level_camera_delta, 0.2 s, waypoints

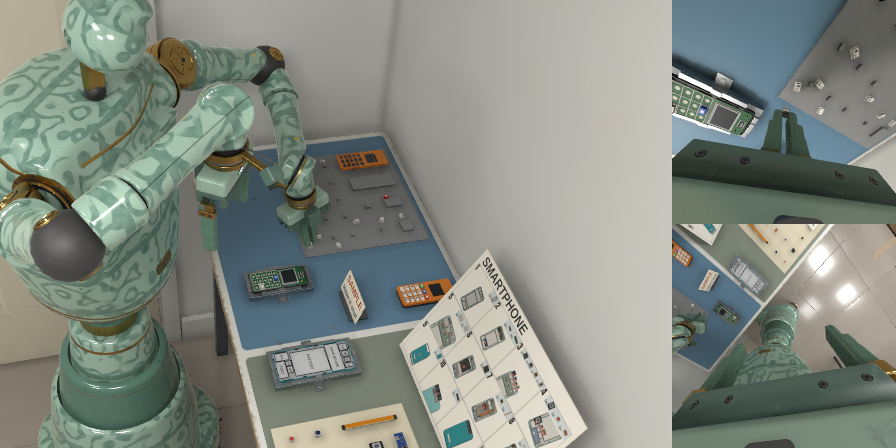R -105 955 998, -1 100 0, -31 0 -95, 110. L 40 1399 1407, 18 98 1, 78 -15 61, 7. Base. Camera 1465, 5 69 72, 100 -7 0

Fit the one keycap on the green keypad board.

R500500500 L466500463505534499500 B500500500
